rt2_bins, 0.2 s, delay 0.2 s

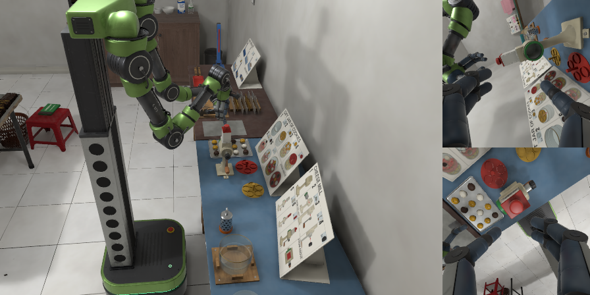R 450 88 1119, -2 -6 -100, -48 -88 6, 45, tips 0 -32 146, 12 30 147, -12 30 147. L 470 279 989, 2 -100 0, 43 1 -90, 74, tips 0 46 145, 12 -45 147, -12 -45 146. Base. Camera 256 -1361 1961, 11 81 -58, 99 -11 3

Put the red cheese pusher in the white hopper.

0 124 130 128 128 128 128 165 128 128 128 128 128 128 128 128 128 128 128 128 128 128 128 105 128 128 128 128 128 128 128 128 128 128 128 128
